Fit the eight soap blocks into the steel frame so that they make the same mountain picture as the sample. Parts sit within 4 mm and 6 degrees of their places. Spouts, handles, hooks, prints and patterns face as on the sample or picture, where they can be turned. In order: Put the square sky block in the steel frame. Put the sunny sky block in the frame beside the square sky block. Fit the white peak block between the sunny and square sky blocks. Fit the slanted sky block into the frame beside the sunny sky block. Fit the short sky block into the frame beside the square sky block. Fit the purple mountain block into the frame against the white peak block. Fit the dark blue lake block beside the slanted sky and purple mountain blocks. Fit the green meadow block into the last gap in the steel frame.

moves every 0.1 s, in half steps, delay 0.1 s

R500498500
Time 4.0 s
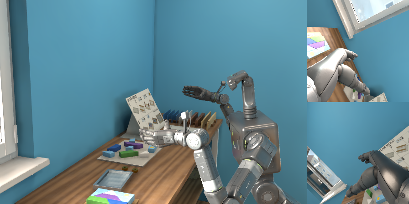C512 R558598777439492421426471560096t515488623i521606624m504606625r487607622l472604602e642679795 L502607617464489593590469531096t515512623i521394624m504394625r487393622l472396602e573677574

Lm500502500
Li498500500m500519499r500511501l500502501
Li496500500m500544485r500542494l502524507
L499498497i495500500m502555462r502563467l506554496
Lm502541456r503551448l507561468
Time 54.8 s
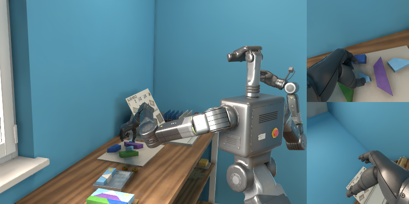C512 R646570777400492499502472596096t515488623i521606624m504606625r487607622l472604602e701657734 L464665751500598522600499501031t515485625i515422626m506456574r490460566l479461560e499630661

L518510603528494501500
L514512586525494502500e539492557
L510518560519496501500
L505520539512498503500
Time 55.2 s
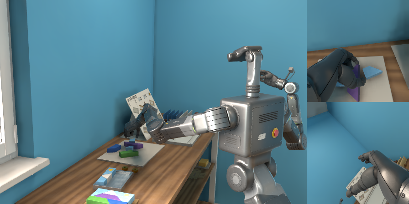C512 R646570777400492499502472596096t515488623i521606624m504606625r487607622l472604602e700657734 L468667771499592539600499505031t515485625i515422626m506456574r490460566l479461560e508630675

L502516516
L498506504502498501500
hold
hold
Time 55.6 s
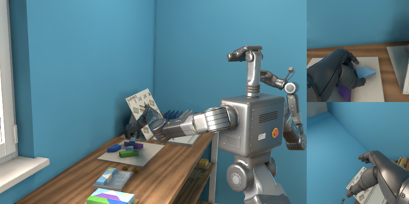C512 R646570777400492499502472596096t515488623i521606624m504606625r487607622l472604602e700657734 L468670775498591542600500506031t515485625i515422626m506456574r490460566l479461560e511629679

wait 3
L498498495
L499498493
hold
hold
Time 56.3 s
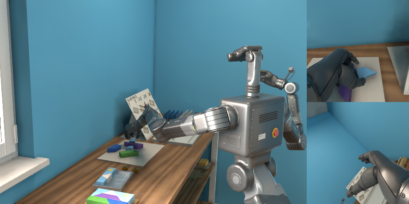C512 R646570777400492499502472596096t515488623i521606624m504606625r487607622l472604602e700657734 L468670775498591542600500506031t515485625i515422626m506456574r490460566l479461560e511630678

hold
L500510504
L501522509
L502528512
L499522508
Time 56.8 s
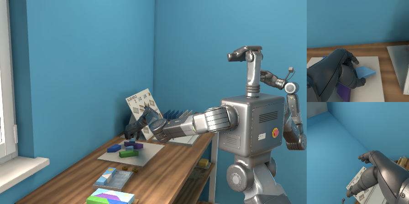C512 R646570777400492499502472596096t515488623i521606624m504606625r487607622l472604602e700657734 L468672776498591542600500506031t515485625i515422626m506456574r490460566l479461560e512630679

L500512506502502501500
hold
L499498497
hold
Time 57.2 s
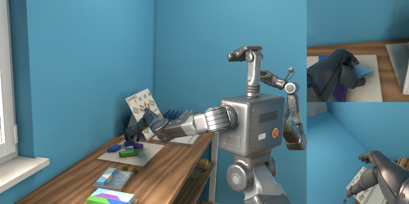C512 R646570777400492499502472596096t515488623i521606624m504606625r487607622l472604602e700657734 L468675777498591542600500505031t515485625i515422626m506456574r490460566l479461560e514630681

hold
Lt500495500i500506500
L499500497
L499502497t500495500i500506500
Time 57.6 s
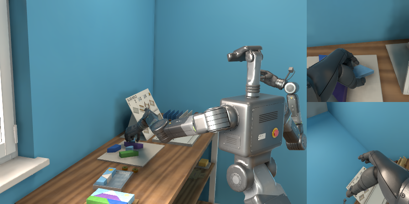C512 R646570777400492499502472596096t515488623i521606624m504606625r487607622l472604602e700657734 L468675777498591542600500505027t515483625i515425626m506456574r490460566l479461560e514630681

Lt500495500i500507500
Lt500495500i500507500
L500498500t500495500i500504500
Lt500496499i500506498
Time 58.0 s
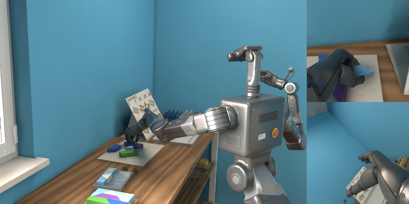C512 R646570777400492499502472596096t515488623i521606624m504606625r487607622l472604602e700657734 L468676777498591542600500505020t515479625i515431626m506456574r490460566l479461560e514631681

Lt501491498i501511497m500500497r500500498l500500498
Lt501485496i502516495r500500497
L501496498m500500497l501500497
L501492498t501484496i502515496m500500497r500500497
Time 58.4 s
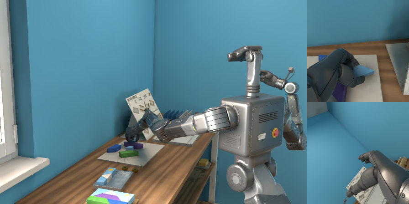C512 R646570777400492499502472596096t515488623i521606624m504606625r487607622l472604602e700657734 L468676777498591542600500505019t515478624i515432625m507456572r490460564l479461558e514631681

L499484497m500500497r500500497l501500497
L497466497m500500497r500500497
L497446492500504500500
L496438472499522497500t501485497m500500497r500500497l500500498
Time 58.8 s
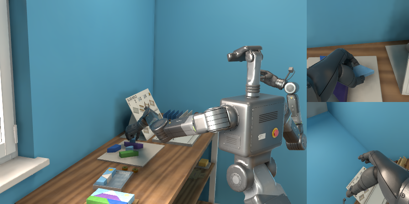C512 R646570777400492499502472596096t515488623i521606624m504606625r487607622l472604602e700657734 L468672777498591542600500505019t515478624i515432625m507456568r491460561l480461555e513630681

L493444445500542496500
L488462424499558493500e427510389
L489478417499566493500m500500497r499499498l500499498e435506386
L491490418499570493500
